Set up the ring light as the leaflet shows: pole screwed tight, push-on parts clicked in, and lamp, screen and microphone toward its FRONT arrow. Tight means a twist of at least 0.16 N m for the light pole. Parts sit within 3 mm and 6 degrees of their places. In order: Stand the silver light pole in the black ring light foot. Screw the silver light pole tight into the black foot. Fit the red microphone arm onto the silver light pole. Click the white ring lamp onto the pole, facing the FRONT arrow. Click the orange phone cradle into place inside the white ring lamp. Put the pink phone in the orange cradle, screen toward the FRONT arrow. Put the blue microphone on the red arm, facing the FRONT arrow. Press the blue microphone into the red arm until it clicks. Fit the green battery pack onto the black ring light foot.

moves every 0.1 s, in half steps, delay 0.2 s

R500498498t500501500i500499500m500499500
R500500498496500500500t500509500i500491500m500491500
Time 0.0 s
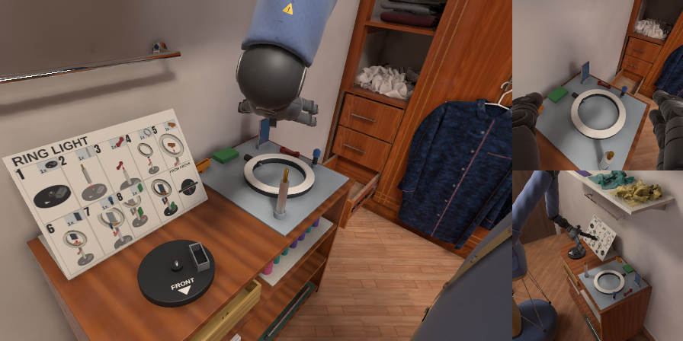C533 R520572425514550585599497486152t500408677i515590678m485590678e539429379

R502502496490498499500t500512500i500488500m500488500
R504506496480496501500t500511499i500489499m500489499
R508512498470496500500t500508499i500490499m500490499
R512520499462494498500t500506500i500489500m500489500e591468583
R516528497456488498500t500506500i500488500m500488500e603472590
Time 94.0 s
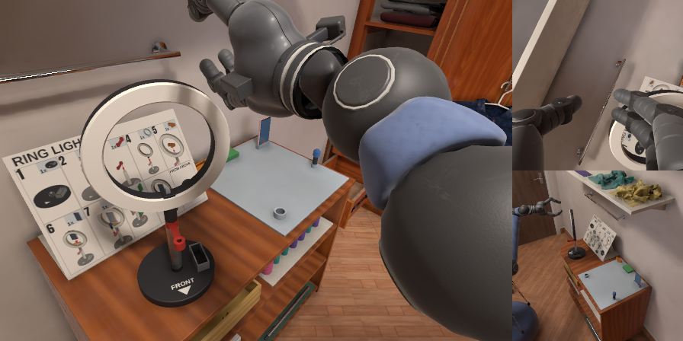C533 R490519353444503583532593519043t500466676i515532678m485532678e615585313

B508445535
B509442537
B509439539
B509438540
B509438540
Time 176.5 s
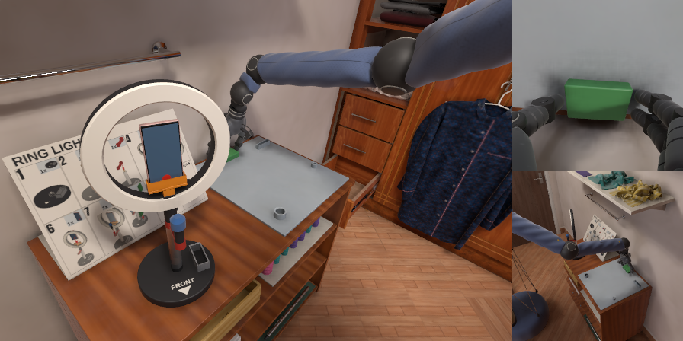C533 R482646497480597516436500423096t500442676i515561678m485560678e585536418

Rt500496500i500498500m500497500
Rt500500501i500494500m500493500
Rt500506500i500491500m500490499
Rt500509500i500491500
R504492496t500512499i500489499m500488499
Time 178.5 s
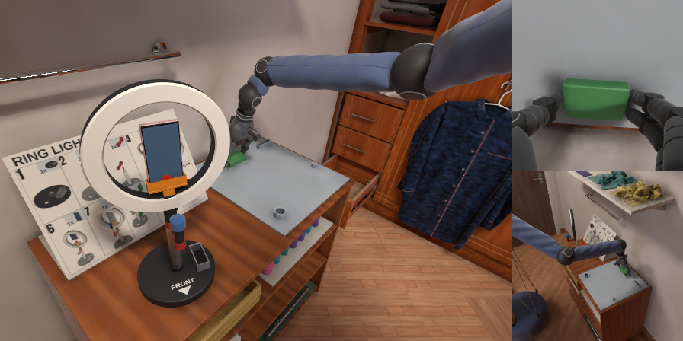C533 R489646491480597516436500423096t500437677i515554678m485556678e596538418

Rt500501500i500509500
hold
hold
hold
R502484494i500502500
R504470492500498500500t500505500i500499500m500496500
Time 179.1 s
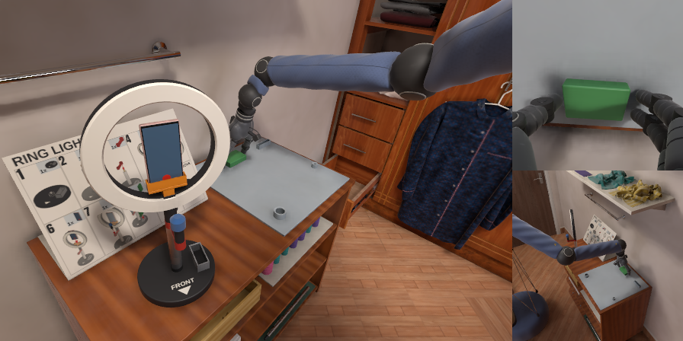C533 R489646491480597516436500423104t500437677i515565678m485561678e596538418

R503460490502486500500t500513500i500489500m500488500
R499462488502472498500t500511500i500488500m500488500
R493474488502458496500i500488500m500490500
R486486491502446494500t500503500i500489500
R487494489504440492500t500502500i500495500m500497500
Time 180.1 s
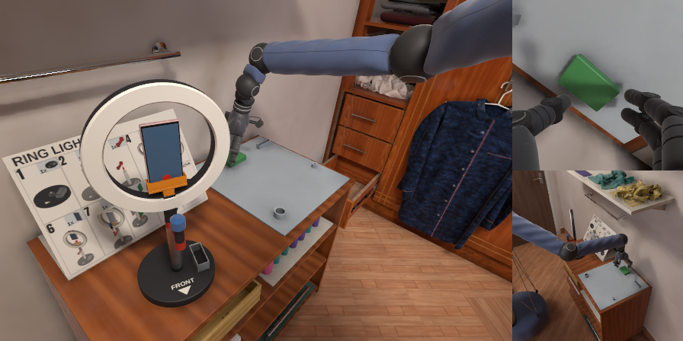C533 R487639487481598510507512401073t500451677i515548678m485546678e595529423

R520482497515442485500m500501500
R520470509511442485500
R515452525501442482500
R514446537491448481500
R506476536489462483500
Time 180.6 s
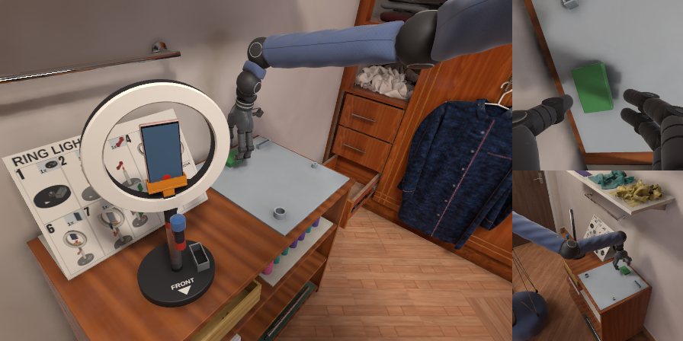C533 R492633489488598512560517422071t500453677i515546678m485546678e595520427

R503518526491476487500
R501534512496488492500
R500526502
R502514496
hold
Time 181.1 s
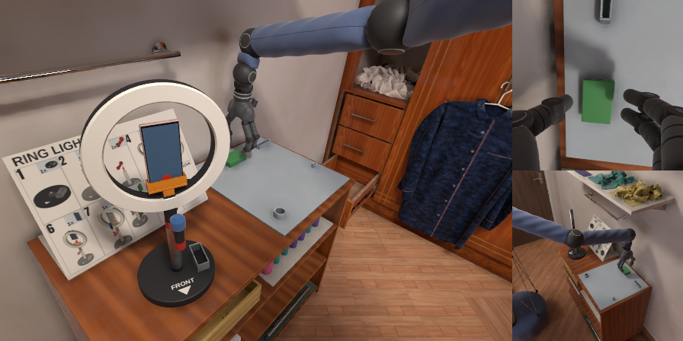C533 R493636495495600504576506435071t500453677i515546678m485546678e579517426

hold
hold
hold
hold
R500506498
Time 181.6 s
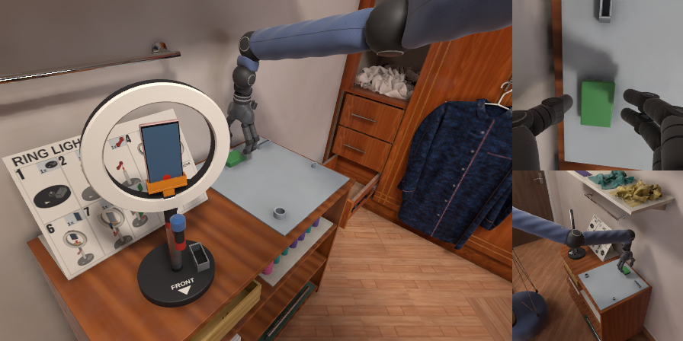C533 R493637495495600504576506435071t500453677i515546678m485546678e578517426

R500518498
R498528496
R496532498
R498530498500498500500
R498520496
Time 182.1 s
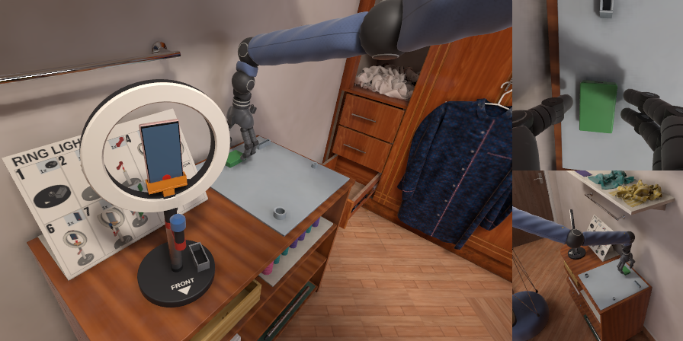C533 R493642495495600504576506435071t500453677i515546678m485546678e575519424

R500508498
hold
hold
R502496494502500500500
R502494492504502500500t500504500i500496500m500496500
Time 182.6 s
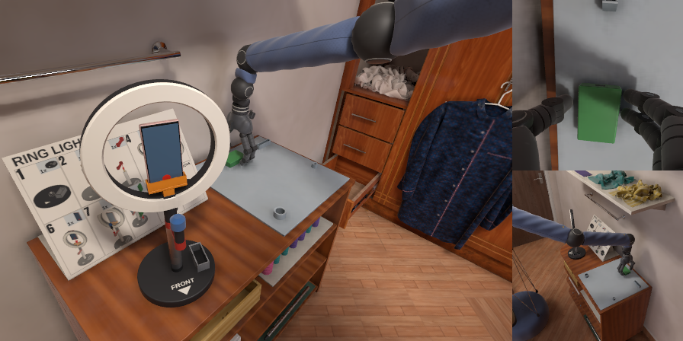C533 R492646496495600504576506436071t500453677i515546678m485546678e571521422

Rt500511500i500488500m500489500
Rt500507499i500494499m500495499
R502496496t500518496i500486497m500486497
Rt500506499i500495499m500496499
Rt500516497i500487498m500488498
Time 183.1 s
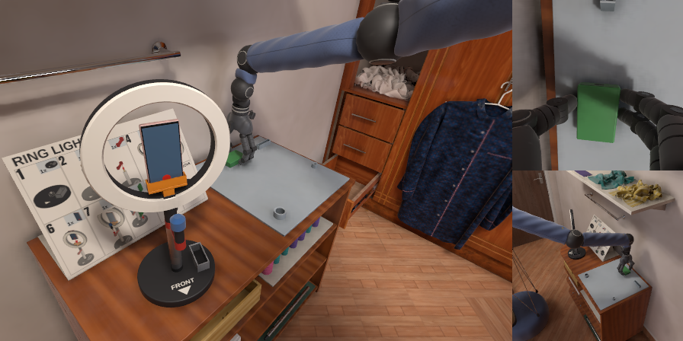C533 R492646495495600506576507435056t500460676i515539678m485539677e574521423

Rt500526493i500479496m500479496
Rt500529491i500477495m500477495
R502494496t500530490i500476494m500477494
R500486496
R500476496
R502464496
R502458496
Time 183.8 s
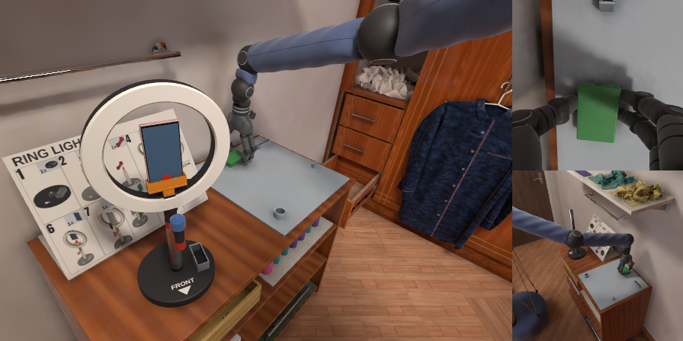C533 R492645495495600506576507435054t500462676i515538678m485538677e575521424

R500462498
R500470498
hold
R500492496
hold
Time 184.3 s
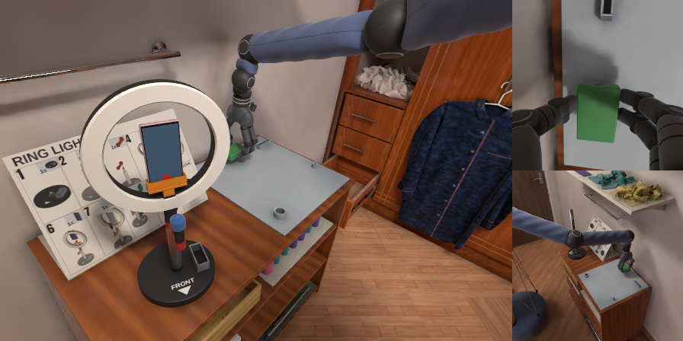C533 R493637495495600506576507435054t500462676i515538678m485538677e578518426

R500494496
hold
hold
hold
R500492496
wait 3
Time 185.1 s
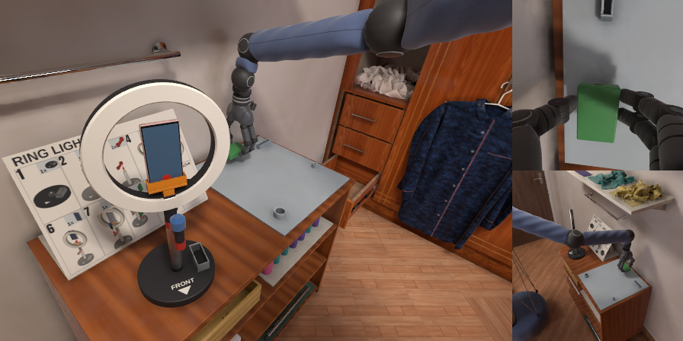C533 R492637495495600506576507435054t500462676i515538678m485538677e578517426

R501494482496506504500
R498492466494512508500
R497490446489522511500
R496486428483532513500
R495484408477540515500
R494484395471548516500
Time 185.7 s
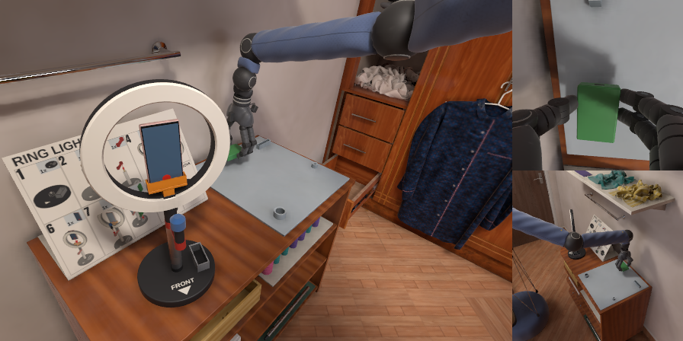C533 R492636487490599501567507426054t500462676i515538678m485538677e588521426

R494484393467552516500
R496484396463554514500
R498486402459554512500
R499486410457552510500
R499486418456550506500
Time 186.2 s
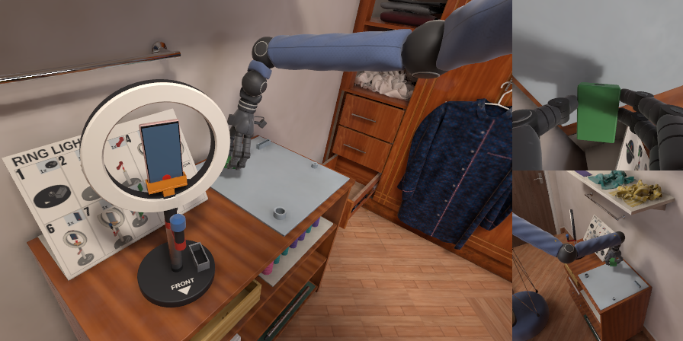C533 R489633460473595483526490404054t500462676i515538678m485538677e607530423

R498488424454548503500
R500490430452548501500e527524483
R504490436450546499500e529518486
R505488444448544499500e527510491
R505490448448542497500e525516487
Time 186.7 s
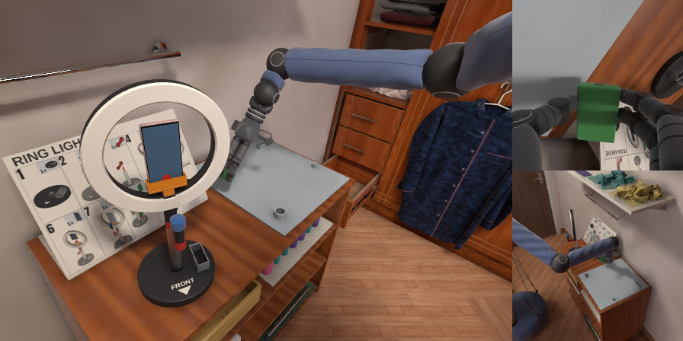C533 R489630439458583463483452414054t500462676i515538678m485538677e618537418

R505490448448540495500e521530479
R505492444446538493500e520542471
R505492444444538493500
R505490444444536491500
R505490440445532489500
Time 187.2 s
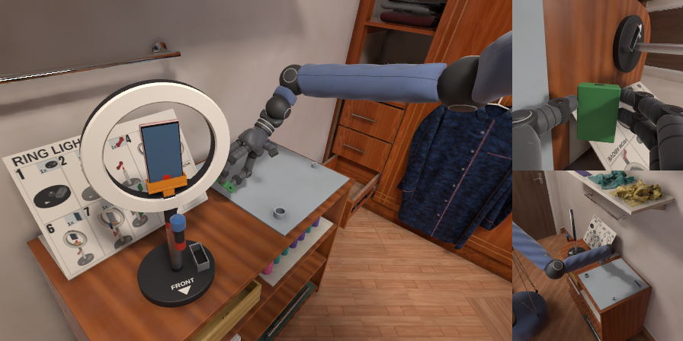C533 R489627425444563446453422457054t500462676i515538678m485538677e627546412

R503490440445530489500
R503492438445530487500
R504492436443528485500
R503490438443526485500
R503490438441526487500
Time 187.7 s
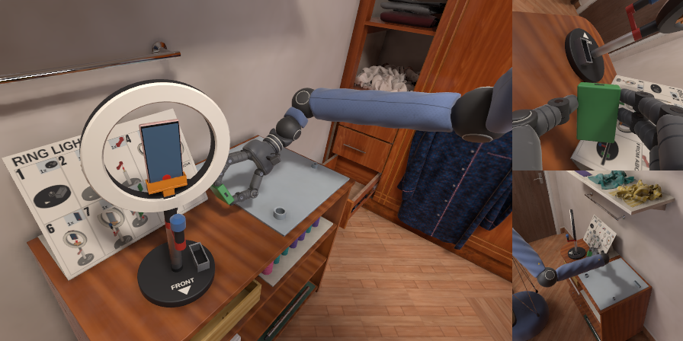C533 R490625409433540438439422516054t500462676i515538678m485538677e634559399

R504490436441524487500
R506492436441522485500
R504490434441522485500
R504492432441520485500
R500492432441518485500
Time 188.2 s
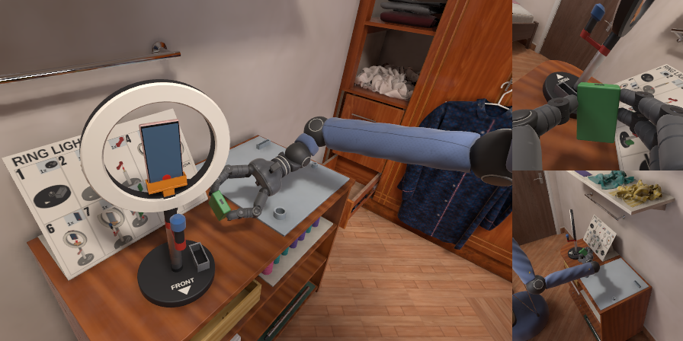C533 R491623393423517439439456565054t500462676i515538678m485538677e642576378

R490496433445516487500
R469506438461512490500
R451512447478506495500
R452512463
R467508478
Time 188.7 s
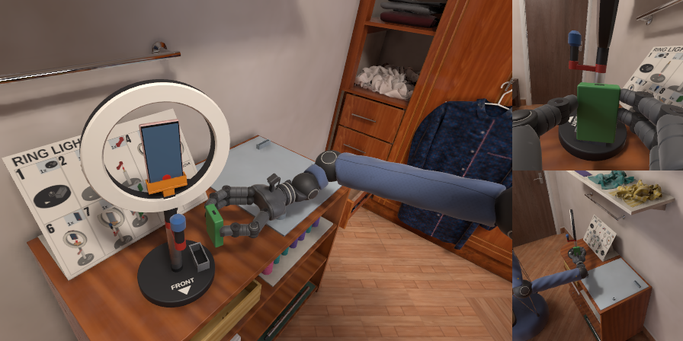C533 R487623376415501447447498585054t500462676i515538678m485538677e640590355

R484500491
R496498494500502500500
hold
hold
hold
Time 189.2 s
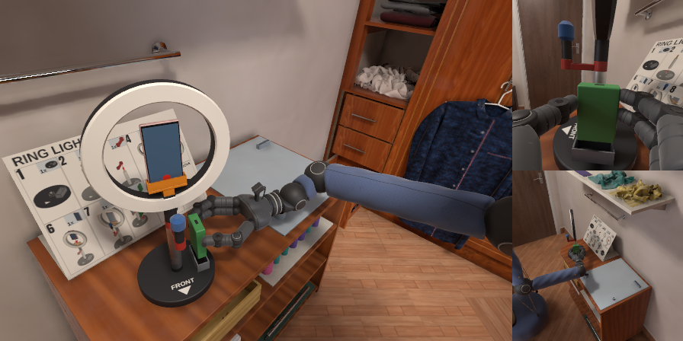C533 R481625373415500448448500585054t500462676i515538678m485538677e637591353

R502496496500498502500
R504498496
R504502496500500502500
R502506496
R500508498
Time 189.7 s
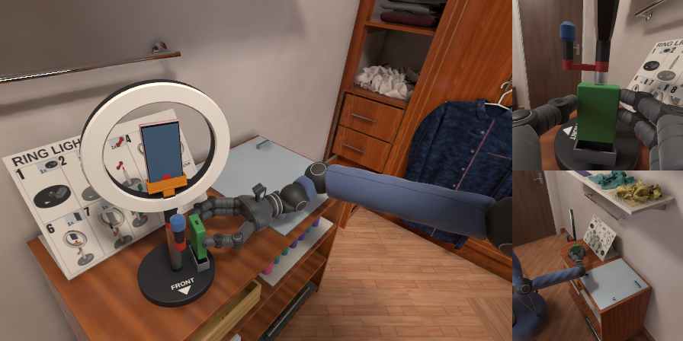C533 R481625372415499447447500585054t500462676i515538678m485538677e637591353

R500508498
R500506498
R500506498
R500508498
R500508498
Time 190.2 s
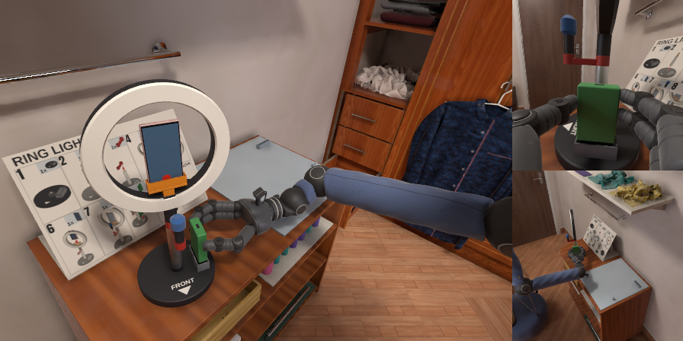C533 R481628372415498447447500585054t500462676i515538678m485538677e636591354

R500508498
R500506498
R500506498
R500506498
R500508498
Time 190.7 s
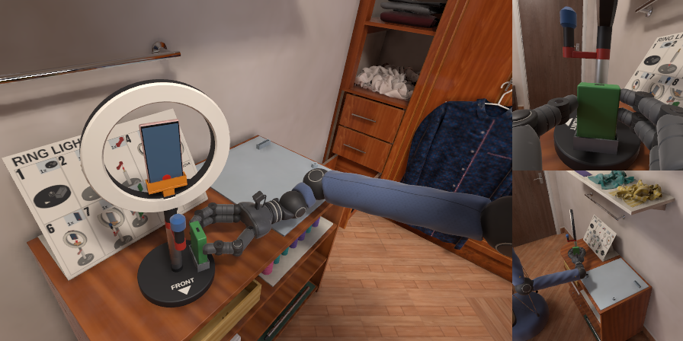C533 R481631372415498447447500585054t500462676i515538678m485538677e635591354

R500508498
R500508496
R500506496
R500506498
R502506498
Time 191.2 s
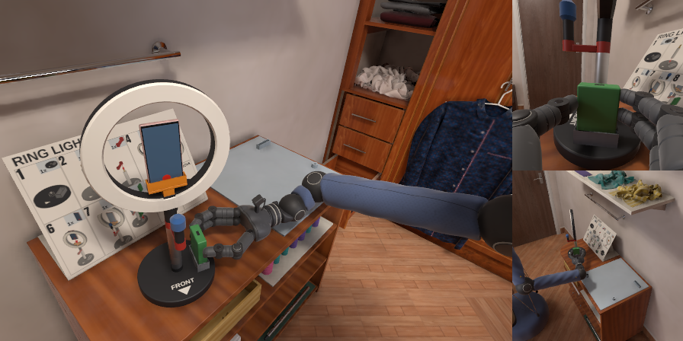C533 R481634372415498447447500585054t500462676i515538678m485538677e634591354

R500496498
R500496498
hold
hold
hold
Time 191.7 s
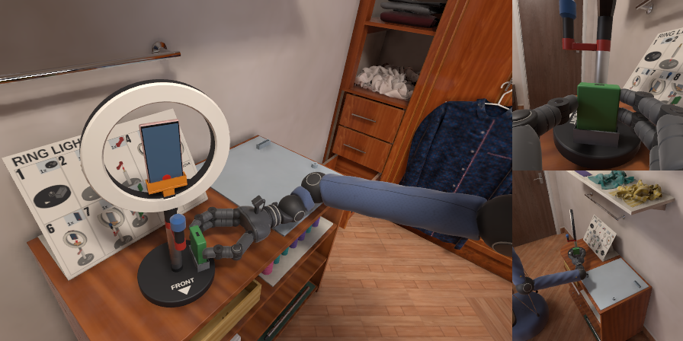C533 R481634372415498447447500585054t500462676i515538678m485538677e634591355

hold
R502498496t500524493i500481495m500481496
Rt500509498i500492499m500493499
Rt500499500i500501500m500501500
Rt500498500i500502500m500502500
Rt500497500i500503500m500503500
Rt500496500i500503500m500503500
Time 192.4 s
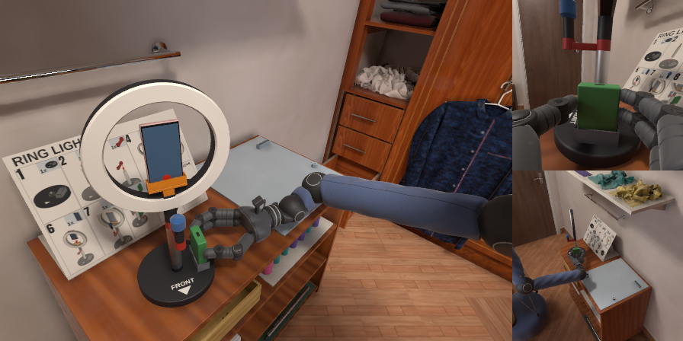C533 R481634372415498447447500585057t500460676i515540678m485540678e634591354

Rt500493500i500506500m500506500
Ri500505500m500505500
Ri500503500m500503500
hold
hold
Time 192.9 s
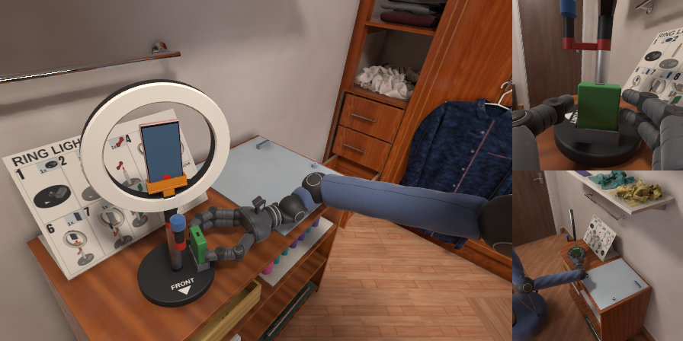C533 R481634372415498447447500585071t500453676i515546678m485546678e634591354

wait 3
R500498498
hold
hold
R510498505
R523498513
R539498522
R553496527t500496500i500504500m500504500
R569486526t500490500i500510500m500510500
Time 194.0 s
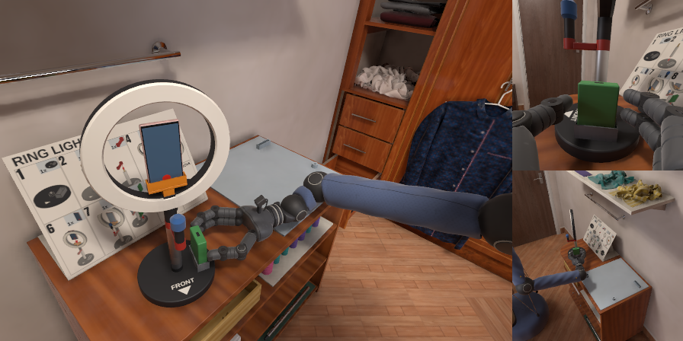C533 R485634375415498447447500585071t500452676i515546678m485546678e637590356

R579472514m500510500
R575452490
R560438467i500503500
R546440461
R536450466
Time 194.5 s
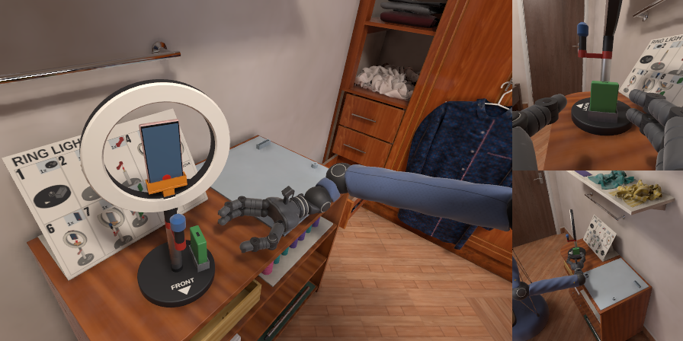C533 R503627378415499448448500585090t500443676i515555678m485556678e655585353

R525464475
R515476483
R507486490
R502492496
hold
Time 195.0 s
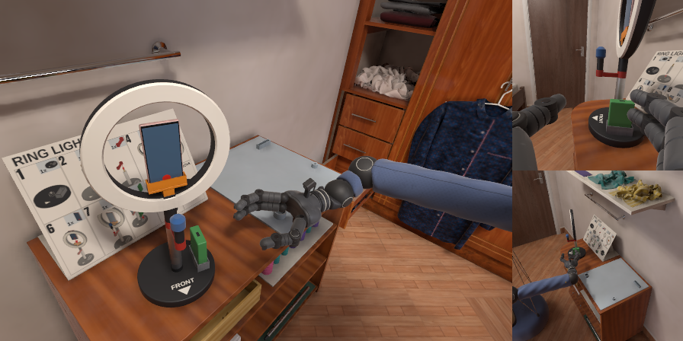C533 R510617371415499447447500585091t500443676i515556678m485556678e663584347

hold
hold
hold
hold
hold
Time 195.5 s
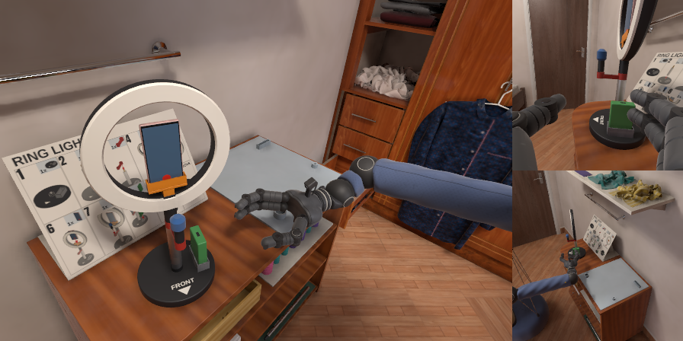C533 R511617371415498447447500585091t500443676i515556678m485556678e663584347

hold
hold
hold
hold
hold
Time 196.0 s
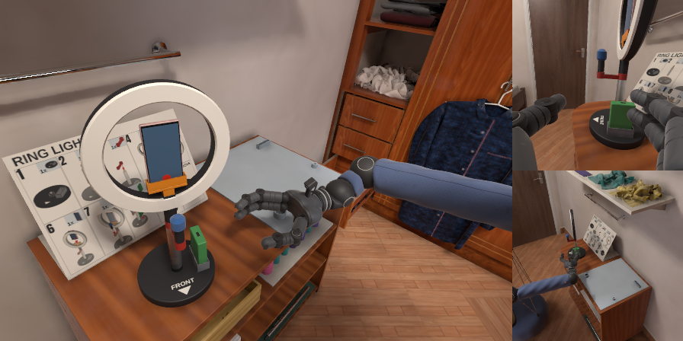C533 R511617371415498447447500585091t500443676i515556678m485556678e663584347

done
